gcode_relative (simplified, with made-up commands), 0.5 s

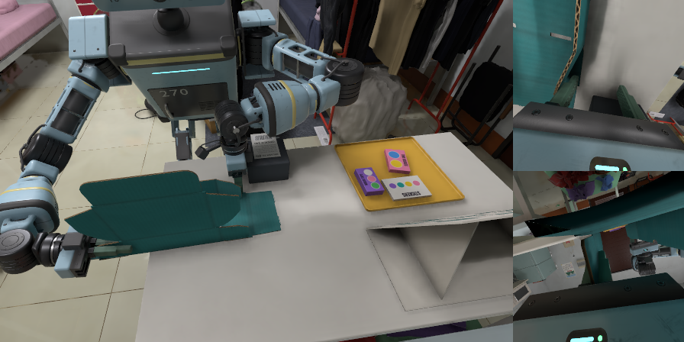R 634 -138 45, -3 97 -23, -100 -2 5, 3. L 448 132 26, -1 0 -100, -100 -1 1, 71. Base. Camera 960 132 586, -69 7 -72, 13 99 -3

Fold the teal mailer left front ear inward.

T1 G91 G1 X0.0 Y0.0 Z0.0 A0.0 B0.0 C0.0 S0.0
T2 G91 G1 X47.0 Y-50.4 Z1.2 A-0.1 B0.1 C0.0 S61.1
